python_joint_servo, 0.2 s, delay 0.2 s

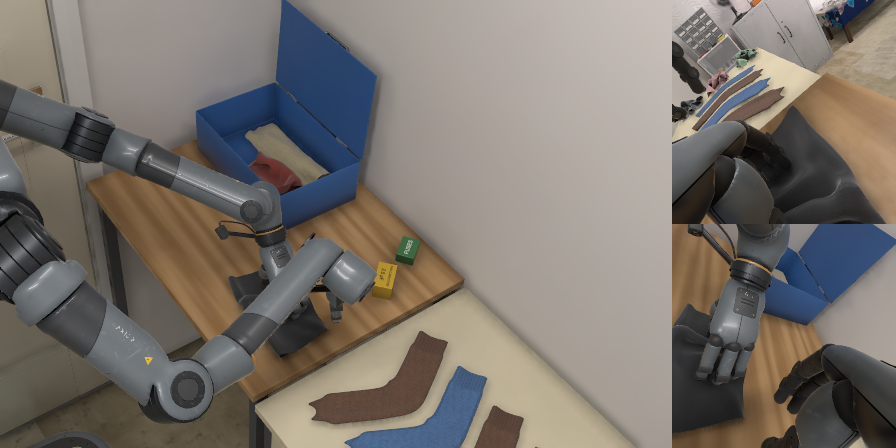R joints 25 43 -22 89 69 -65 -35, 610 -249 925, 0 -1 -100, 58 81 -1, 34, tips 17 21 124, 26 72 125, 6 72 124, -15 72 121. L joints 52 6 -60 50 81 -51 -55, 561 -112 817, -1 -2 -100, 0 100 -2, 64, tips 16 -3 123, 27 -84 125, 6 -84 124, -15 -77 121. Torso joints 762. Base. Camera -67 -1134 2242, 42 57 -70, 84 -54 7
right.servo_j([0.434, 0.751, -0.393, 1.550, 1.198, -1.139, -0.611])
right.gripper.move(0.034)
right.move_thumb(0.017, 0.021, 0.124)
right.move_index(0.026, 0.072, 0.125)
right.move_middle(0.006, 0.072, 0.124)
right.move_ring(-0.015, 0.072, 0.121)
left.servo_j([0.909, 0.106, -1.039, 0.879, 1.415, -0.891, -0.959])
left.gripper.move(0.064)
left.move_thumb(0.016, -0.003, 0.123)
left.move_index(0.027, -0.084, 0.125)
left.move_middle(0.006, -0.084, 0.124)
left.move_ring(-0.015, -0.077, 0.121)
torso.move(0.762)
base.move(0.000, 0.000, 0.000)

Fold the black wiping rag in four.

right.servo_j([0.435, 0.750, -0.393, 1.548, 1.199, -1.139, -0.612])
left.servo_j([0.919, 0.076, -1.033, 0.831, 1.428, -0.886, -0.983])
left.gripper.move(0.049)
left.move_thumb(0.017, -0.011, 0.123)
left.move_index(0.027, -0.076, 0.125)
left.move_middle(0.006, -0.076, 0.124)
left.move_ring(-0.015, -0.069, 0.121)
